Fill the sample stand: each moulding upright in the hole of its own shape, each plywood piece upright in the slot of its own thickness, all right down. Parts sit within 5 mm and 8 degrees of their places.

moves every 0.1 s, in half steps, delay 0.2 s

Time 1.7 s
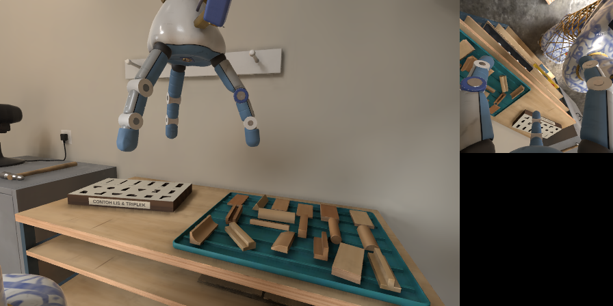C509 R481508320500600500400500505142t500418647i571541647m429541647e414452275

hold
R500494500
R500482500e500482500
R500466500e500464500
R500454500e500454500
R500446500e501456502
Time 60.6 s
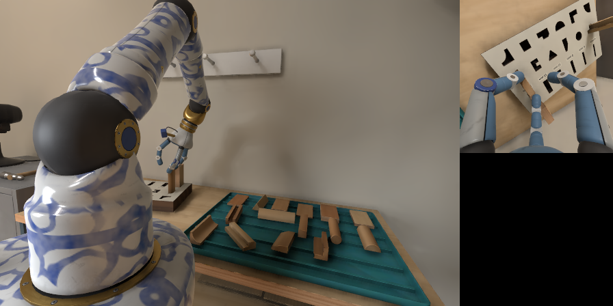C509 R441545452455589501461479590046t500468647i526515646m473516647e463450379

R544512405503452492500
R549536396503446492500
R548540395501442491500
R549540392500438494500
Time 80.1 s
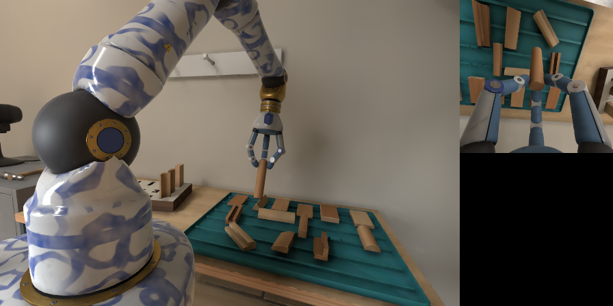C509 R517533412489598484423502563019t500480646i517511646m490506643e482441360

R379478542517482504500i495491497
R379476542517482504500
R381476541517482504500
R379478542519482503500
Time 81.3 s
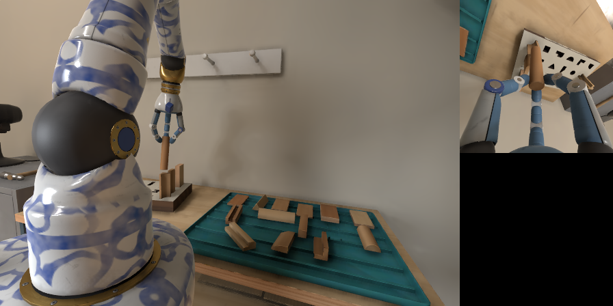C509 R439520441486598515404482524019t500480646i518510647m491506643e458432354

R379482542514486499500
R379492542514488499500
R381508541514488499500
R389536540513490499500
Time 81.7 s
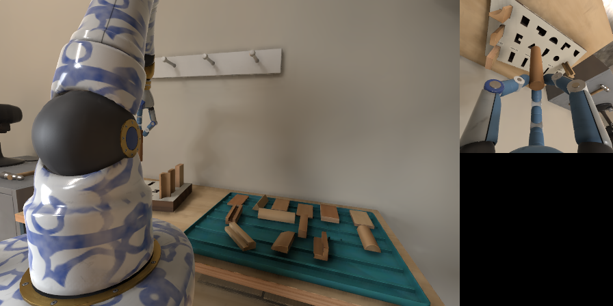C509 R413515450485596523402482511019t500480646i518510647m491506643e451435361

R403562537510492498500
R429590526
R455604518
R480592508
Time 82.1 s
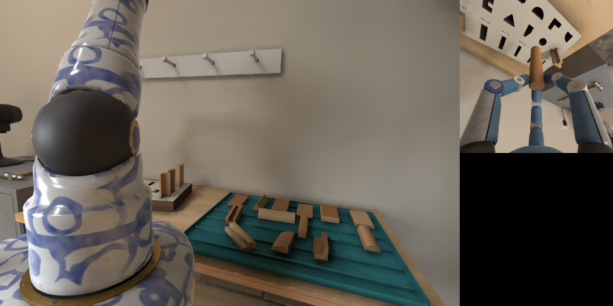C509 R387524459484594530401483501019t500480646i518510647m491506643e437446374

R495568504
R502534499
R504512499
hold
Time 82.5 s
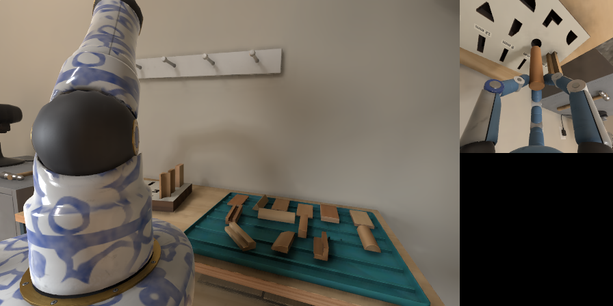C509 R383540461484594530401483501019t500480646i518510647m491506643e434451379

hold
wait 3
R503498501
Ri493492496m500499500
hold
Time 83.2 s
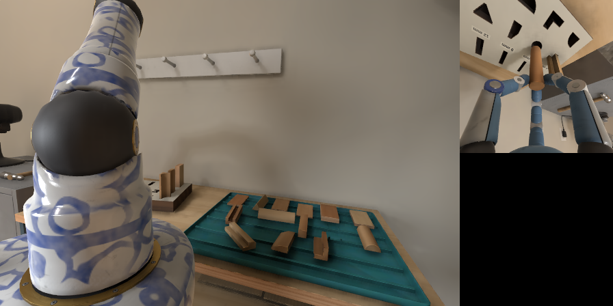C509 R383542461484594531401483501019t500480646i518510647m491506643e434451379

hold
R499502498498500501500
R497506499494500500500
R497508499491500499500
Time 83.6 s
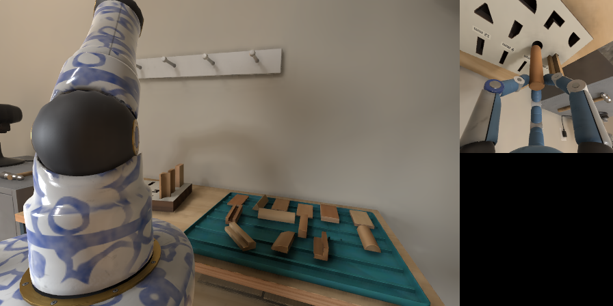C509 R383542461484594531401483501019t500480646i518510646m490506644e434451379

R499510498
R499508498
R500506500
R500506500
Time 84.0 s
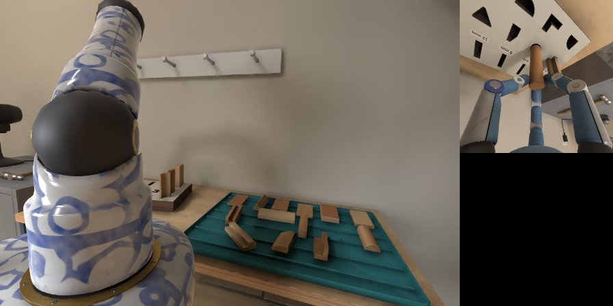C509 R383544461484595527401483502019t500480646i518510646m490505644e434454381

R500508500
R500508500
R500508500
R502510499
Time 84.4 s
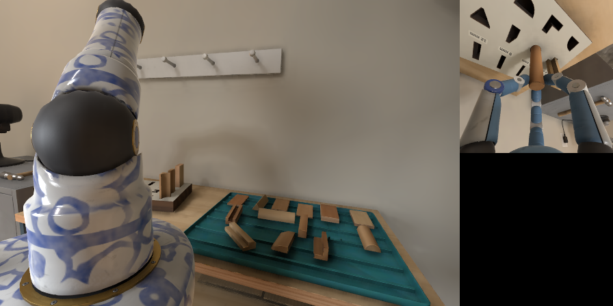C509 R383545461484595527401483502019t500480646i518510646m490505644e434454381

R502512499
R500510500
R500510500
R500510500
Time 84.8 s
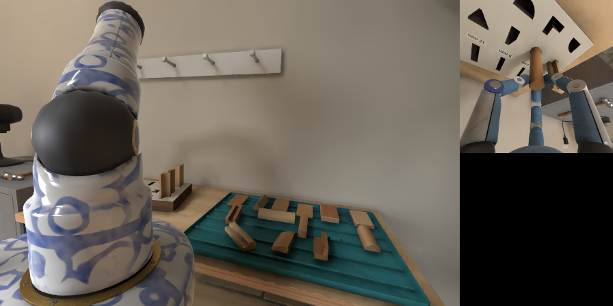C509 R383547461484595527401483502019t500480646i518510646m490505644e434455382

R500510500
R500510500
R500510500
R502508499
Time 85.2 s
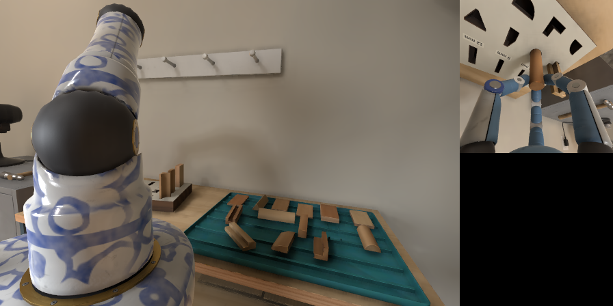C509 R383550461484595527401483502019t500480646i518510646m490505644e434456383

hold
R500498500
hold
hold
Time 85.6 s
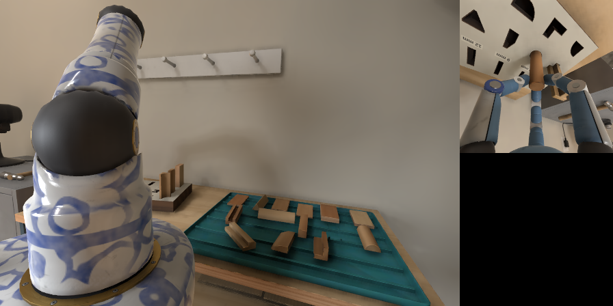C509 R383551461484595527401483502019t500480646i518511646m490505644e433456383

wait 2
R500500500
Rt500504499i496494498
Rt500501500i499498500
Rt500499500i501500500m499500500
Rt500499500i501501500m498501500
Rt500498499i502501499
Rt500498499m497502500
Rt500497500i503501500
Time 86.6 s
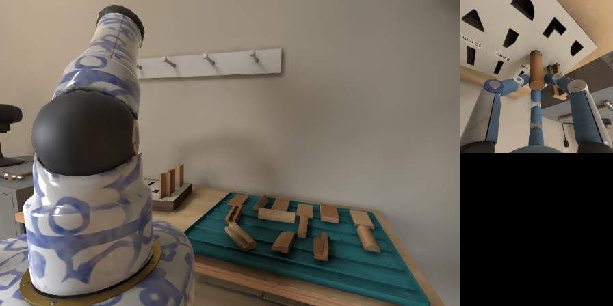C509 R383551461484595527401483502022t500478647i519512647m489506644e433456383

Rt500498500i502501500m497502500
R502494499t500499501i501500501m494504502
R501470497m493504502
R504440499t500497500i502501500m491506502
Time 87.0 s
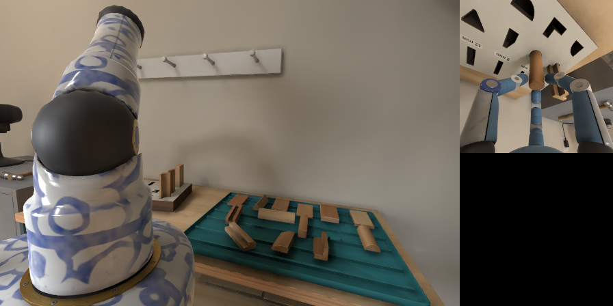C509 R383551461484595527401483502028t500475646i522513646m486507644e433456383

R516410498500504500500t500491500i507504500m488507502
R538400493500508500500t500486500i512507500m486509501
R575426489499510498500t500485500i513508500m486508501
R607464487499512498500m490506500
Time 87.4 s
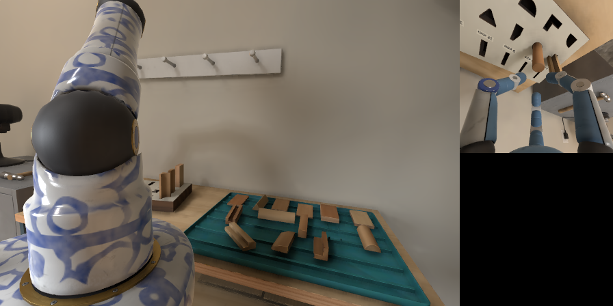C509 R385537460485595527402483504042t500470647i525514647m475514646e435451379

R624496487499514498500
R628514486499514498500
R628522486499514498500
R628522486499516498500
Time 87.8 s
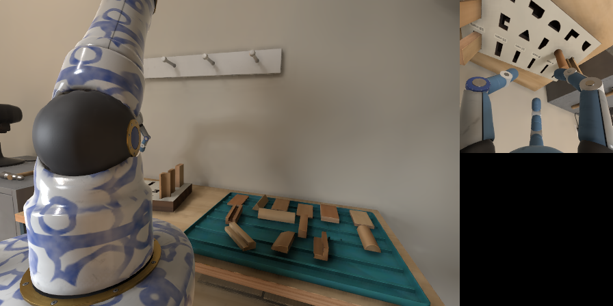C509 R408530458488595529402484513068t500458647i536521647m464521647e445442371

R628522486499518498500
R628522486501518497500
R627522484502518499500
R627522484502518499500
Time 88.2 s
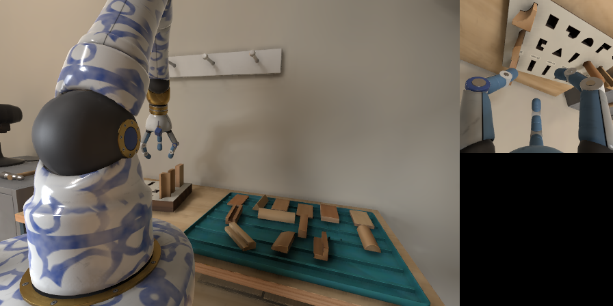C509 R436535454492595530404485524069t500457647i536521647m463521647e455438366

R628522486501518497500
R628522486501518497500
R628522486502518499500
R627522484502520499500
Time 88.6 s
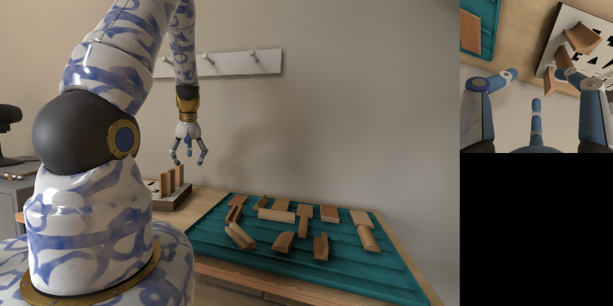C509 R463540451497595532408485537069t500457647i536521647m463521647e464437362

R628522486502520499500
R628522486504518499500
R628524486504518499500
R628522486504518499500
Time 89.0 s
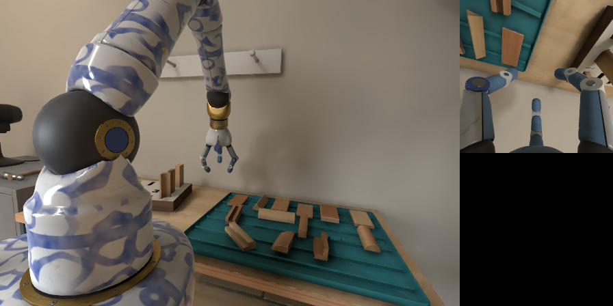C509 R490545448502594534414484549069t500457647i536521647m463521647e474439361

R625522484504518499500
R625522484504518499500
R627522484504516499500
R628522486504516499500
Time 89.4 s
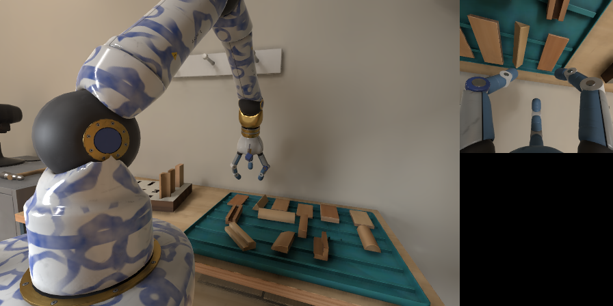C509 R517550445506593536421483559069t500457647i536521647m463521647e486444361

R628522486504516500500
R626522486504514500500
R627522484504512499500
R628520486504512499500
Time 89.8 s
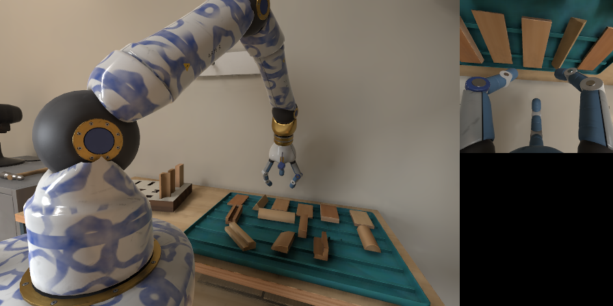C509 R545555442510592537428481567069t500457647i536521647m463521647e499452361

R624520487504510499500
R615520486504508499500
R591516490
R562510493501504497500
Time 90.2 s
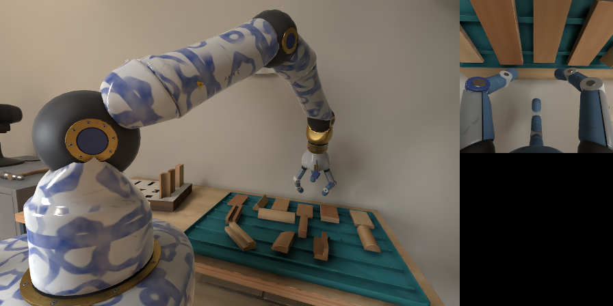C509 R574560438513592538434479572069t500457647i536521647m463521647e515470360

R531504496
hold
hold
R498500501
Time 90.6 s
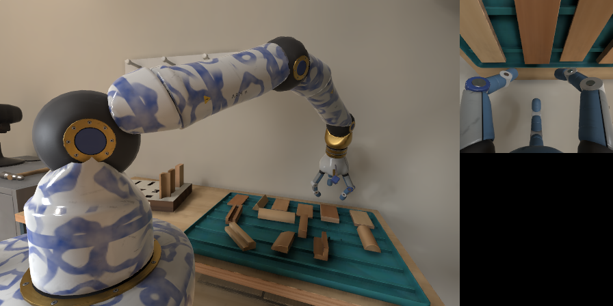C509 R583561437514591538435480573069t500457647i536521647m463521647e518477361

hold
hold
R498500501
hold
hold
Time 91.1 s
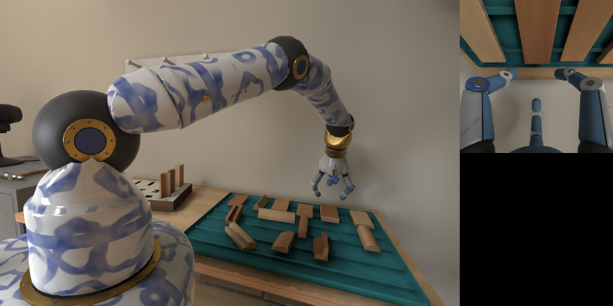C509 R583561437514591538435480573069t500457647i536521647m463521647e518476361

R500500500
R499512503
R499524503
R498536501
R498540501
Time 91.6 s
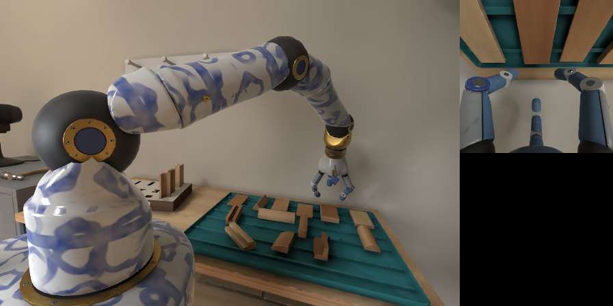C509 R583562437514591538435480573069t500457647i536521647m463521647e518477361

R500534500
R500526500t500503500i498498500m502499500
R499514498t500505500i496497500m504497500
R500506500
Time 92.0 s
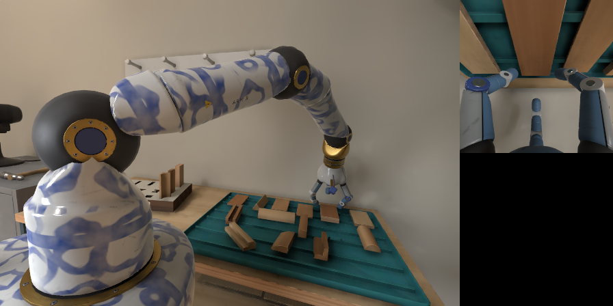C509 R582570438514591538435480573069t500457647i536521647m463521647e519481362

Rt500505500i495497500m504497500
R500500500t500505500i496498500m505498500
Rt500504499i495497499m505498499
Rt500504499i494496498m505497498
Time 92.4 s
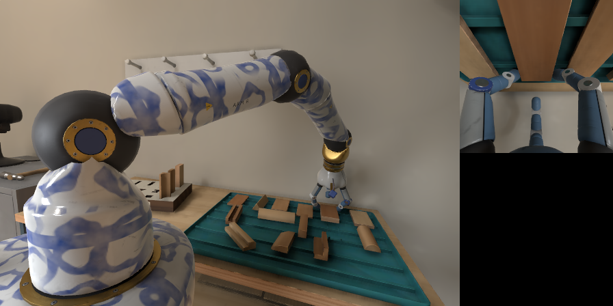C509 R582572438514591538435480573058t500463647i532518647m467518647e520482362

Rt500505499i493495498m505497499
hold
R500496500i495495499
R500484500
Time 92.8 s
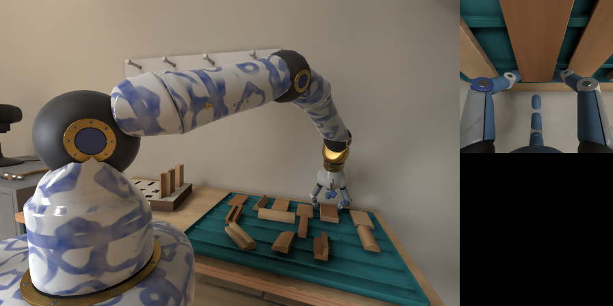C509 R582572437514591538435480573052t500464646i530519646m473515645e520482362

R499468498
R498452494
R496442491
R492444480i496493499
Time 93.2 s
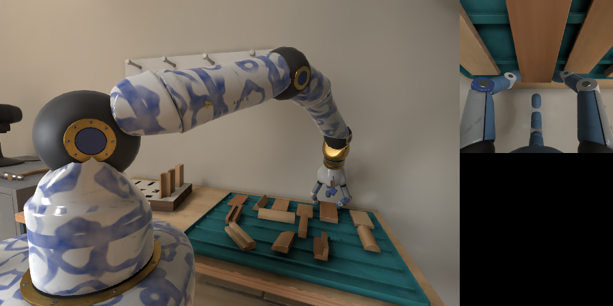C509 R582568437515591538435480573051t500465647i530519647m475515646e519478361

R487450468499498503500e485450478
R488450466
R491446471496500501500i497494499
R491442484491500504500t500504499m499501500
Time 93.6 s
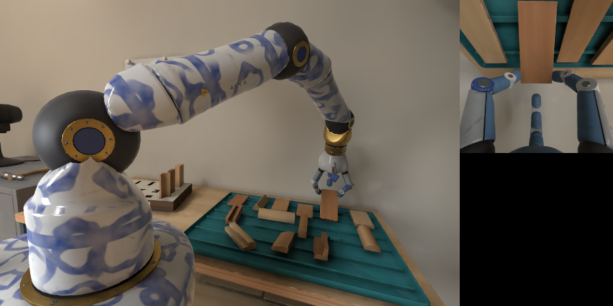C509 R581558433514591538435480573051t500464647i530519647m475515646e517470358

R489440494483500507500
R475448497476500510500
R454460493468500511500
R433480488462500513500t500505499i496494498m501499500
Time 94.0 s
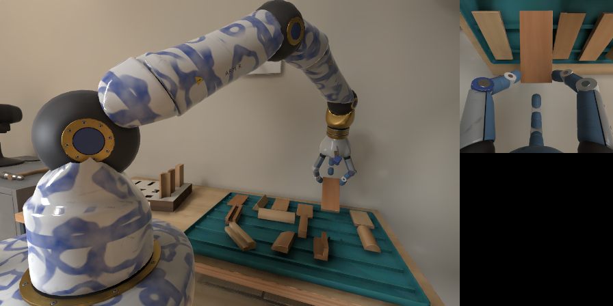C509 R578544429511595530436484575052t500464647i531518647m474515646e512464358

R418498488457500517500i495494498
R410506486455500518500
R409508483457498515500
R412508479462498513500
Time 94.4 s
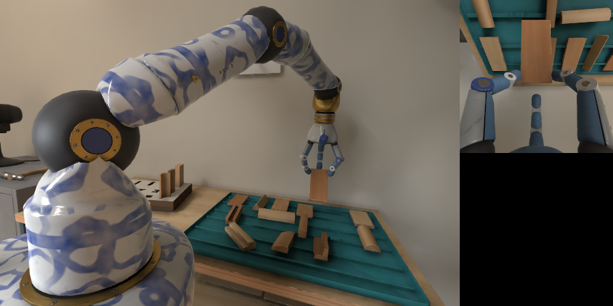C509 R563541426501600504437498577051t500464647i530518647m474515646e506465367

R419506481468500513500
R435504487480500508500
R455504490489500504500i497494499
R475502493m499501500
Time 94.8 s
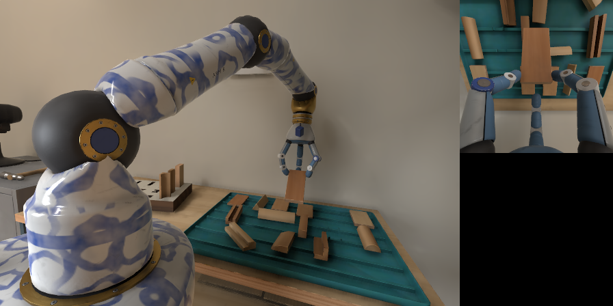C509 R547542422493598481436510576051t500464647i530518647m475514646e501464371

Rt500504499
hold
hold
R494484502500496500500t500505499i495494498m501499500
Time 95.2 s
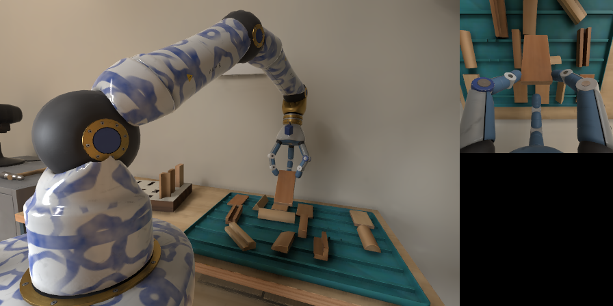C509 R541542420491597477436512576051t500464647i531518647m474515646e499462372

R485470506500488500500
R462464517501478497500
R438468529500470496500
R422480536500462496500
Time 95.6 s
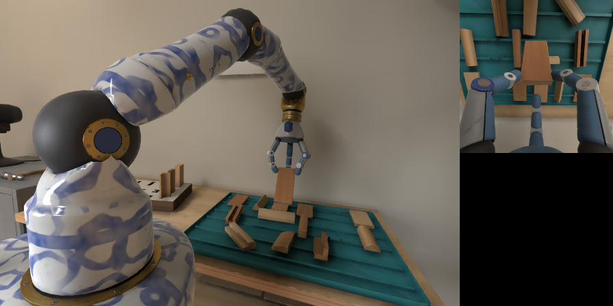C509 R540539421492597477433512573051t500464647i531518647m474515646e497460371

R416492538500454496500
R416500538498452494500
R420504536498452494500i497495499m499501500
R423508535496452495500
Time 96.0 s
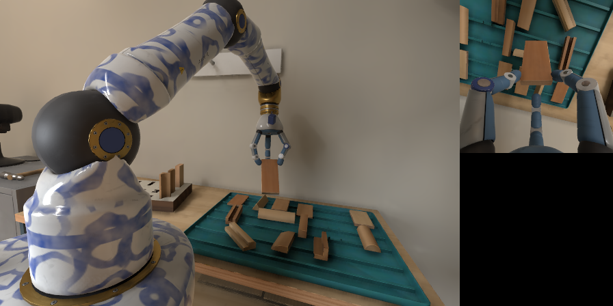C509 R525535428502597476416514552051t500464647i530518647m475514646e488454372

R427510533493452494500t500504499
R427512533491452495500t500505499i496494499
R427512533491452495500m501500500
R427512533491452493500i495494498
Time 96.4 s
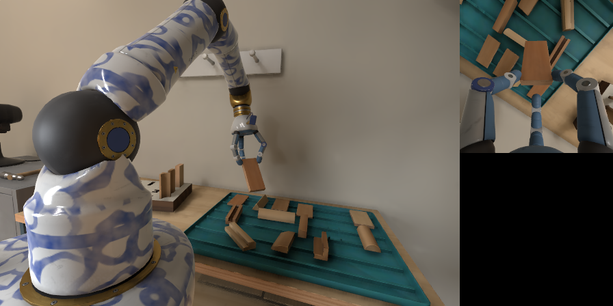C509 R507537436516596476403520514052t500464647i531518647m474515646e477452377

R423514535489452494500
R418514537487454494500
R416514538485456495500
R418514537485460495500t500504499i497494499m499500500
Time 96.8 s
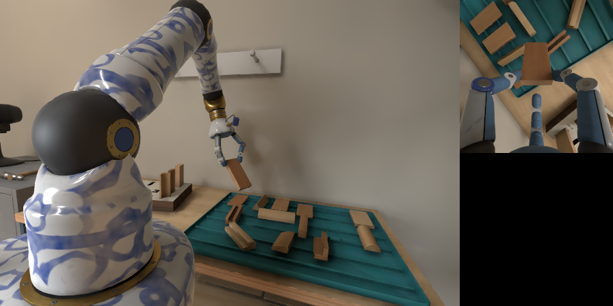C509 R491540444529593477405524478051t500464647i531518647m475515646e468455383

R423514535488466496500i497495499
R438510529492476497500
R458506519495486498500
R480504508t500505499i496494499m501500500
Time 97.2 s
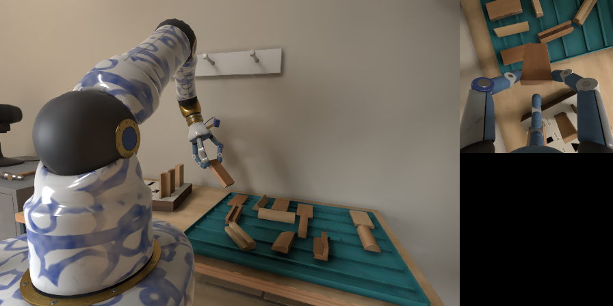C509 R475543452539589477416523451051t500464647i531518647m474515646e459462390

R494502502
R500498500500500500500
hold
R500496500t500506499i494493498m501499500
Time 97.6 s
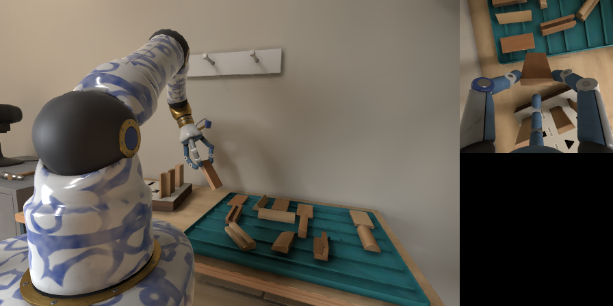C509 R471543453540589477418523447051t500464647i531518647m475515646e457464391

R496482501t500507498i492492497m503498499
R489462504501498502500i492491497
R467438515503492512500
R446422526504486526500
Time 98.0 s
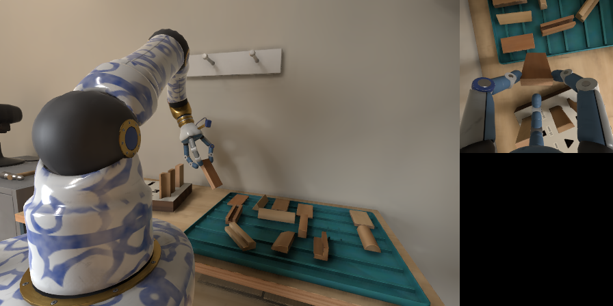C509 R470542454540589477418523447050t500465647i531518647m476514645e457464391

R429420537507478540500
R416428544510472548500
R407440548516470552500
R402458550518470551500
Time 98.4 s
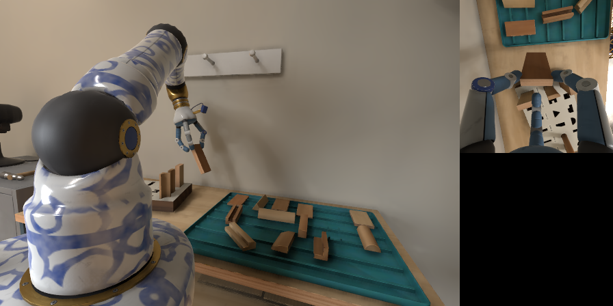C509 R459527459526595483421511440048t500465647i530518647m478513645e457462390

R403496549517472543500
R409538547516478535500
R432578536510488520500
R461600522
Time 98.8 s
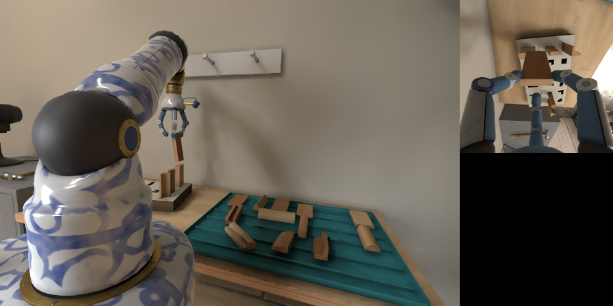C509 R438519470494600497436494424048t500465647i530518647m478513645e456466392

R483592511
R493566503
R500534500
hold
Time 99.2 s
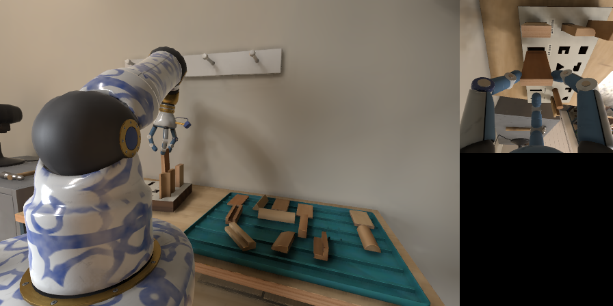C509 R428539475486599500440492420048t500465647i530518647m478513645e455473396

R500502500501500502500
hold
hold
hold
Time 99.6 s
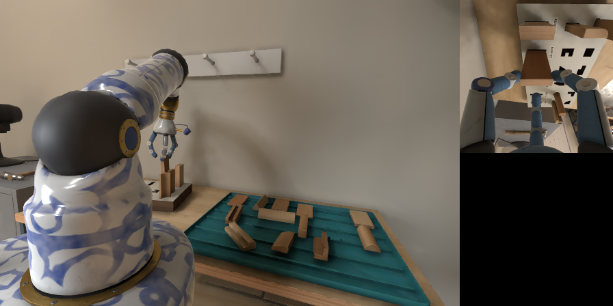C509 R428541475486599501440492420048t500465647i530518647m478513645e456473396

hold
R502498499
hold
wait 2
R501500497
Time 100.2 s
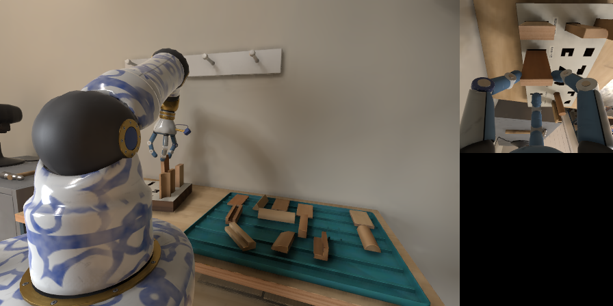C509 R428541475485599501440492420048t500465647i530518647m478513645e456473396

R500504496501500504500
R500508496
R502508499
R500508500
R500508500
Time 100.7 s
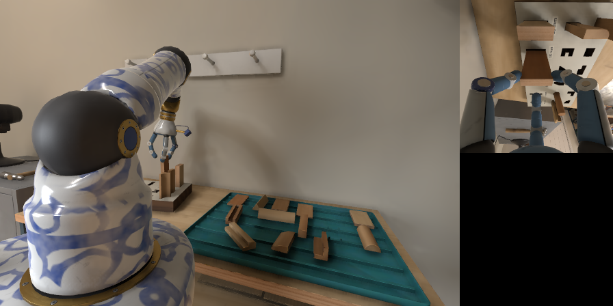C509 R428542475484599501441491420048t500465647i530518647m478513645e458472395

R502506499
R500506500
R500506500i494490497
R500508500
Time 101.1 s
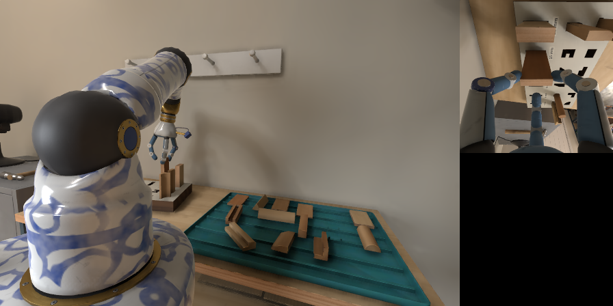C509 R428544475484599501441491420048t500465647i530518647m478513645e458473396

R500510500
R500510500
R499510498
R501512497
